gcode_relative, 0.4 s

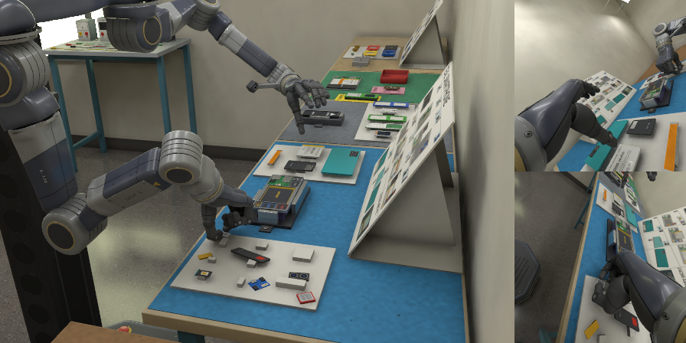R 406 -106 5, 0 0 -100, 29 96 0, 1, tips 18 34 106, 19 57 108, 6 43 72, -10 40 64, -21 39 57. L 476 303 117, 43 -64 -64, -36 53 -77, 96, tips 15 12 123, 21 -106 124, 4 -106 125, -13 -107 122, -28 -104 102. Base. Camera 749 -922 528, -29 87 -40, 95 30 -4

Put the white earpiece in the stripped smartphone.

T1 G91 G1 X0.4 Y-0.3 Z14.3 A0.0 B0.0 C0.0 S0.5
T1 M100 (thumb) -0.1 0.9 -0.2
T1 M100 (index) 0.2 -1.4 0.0
T1 M100 (middle) 0.1 0.1 -4.6
T1 M100 (ring) 0.1 0.4 -4.0
T1 M100 (little) -0.4 0.6 -2.4
